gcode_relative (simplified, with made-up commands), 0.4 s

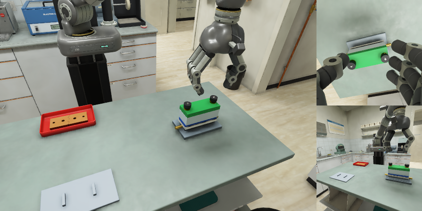R 696 339 244, 0 0 -100, -27 -96 0, 69, tips 0 -47 176, 30 45 178, 0 45 178, -30 45 178. Base. Camera 1121 -7 545, -74 30 -60, 36 93 2

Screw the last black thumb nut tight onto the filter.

M2
